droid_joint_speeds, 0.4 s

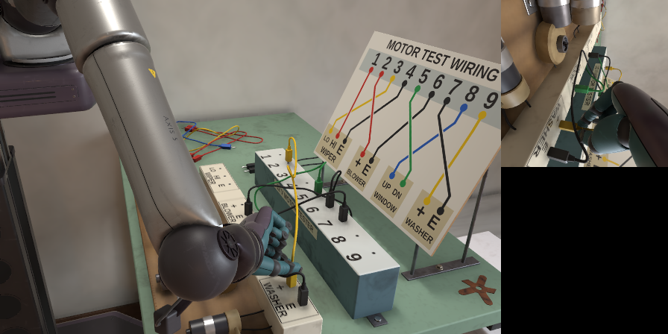R joints 75 83 0 50 -129 -90 -21, 372 -465 89, 78 2 -62, 2 100 6, 0, tips 10 41 124, 16 55 126, 7 45 62, -10 43 56, -22 42 51. Torso joints 800. Base. Camera 148 -930 489, 30 85 -43, 94 -33 0

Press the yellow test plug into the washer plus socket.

[0.00, -0.08, -0.01, 0.08, 0.01, 0.00, -0.01, 0.91, -0.004, -0.077, 0.018, -0.011, 0.077, 0.018, 0.000, -0.003, 0.026, 0.001, -0.009, 0.025, 0.000, -0.002, 0.014, 0.001, 0.000, 0.000, 0.000]
